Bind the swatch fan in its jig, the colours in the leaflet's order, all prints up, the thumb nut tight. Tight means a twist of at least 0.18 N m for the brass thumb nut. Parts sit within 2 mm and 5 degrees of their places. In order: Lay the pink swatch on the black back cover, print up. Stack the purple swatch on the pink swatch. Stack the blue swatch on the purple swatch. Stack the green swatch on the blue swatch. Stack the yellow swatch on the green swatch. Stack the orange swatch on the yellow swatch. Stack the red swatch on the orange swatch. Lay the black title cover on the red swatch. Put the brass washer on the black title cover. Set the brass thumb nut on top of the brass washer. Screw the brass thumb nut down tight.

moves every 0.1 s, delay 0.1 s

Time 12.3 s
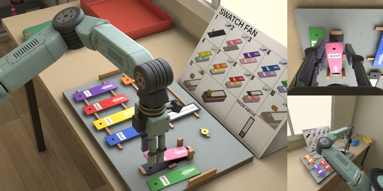C540 R512706440498600498450500586045e458656511

R512503507492498513500
R512505507493498513500
R511504505494498511500
R507503503496498507500
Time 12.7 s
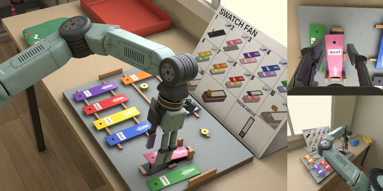C540 R518707443479597486447500585051e462663509

R503502502498499504500
hold
hold
hold
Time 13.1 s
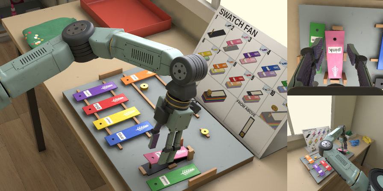C540 R518707443475596484446500584051e463664508

R500504499499500501500
R499508499498499502500
R499508499
R498505500
hold
